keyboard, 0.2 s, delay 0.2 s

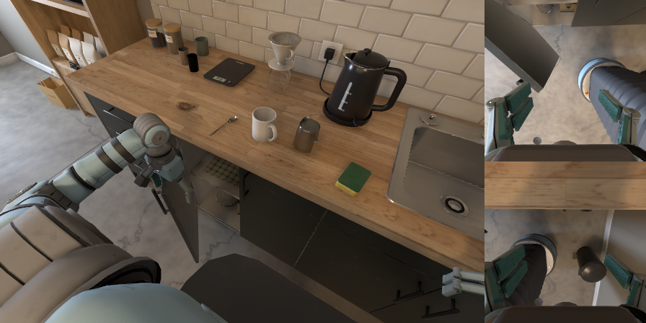R 516 582 85, 0 100 0, 85 0 -53, 120. L -197 571 371, 0 100 -2, 83 -1 -55, 106. Camera 1482, 0 76 64, 100 0 0

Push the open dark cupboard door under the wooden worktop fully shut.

L> a45 f8 w3 k3 e4 l2 x44
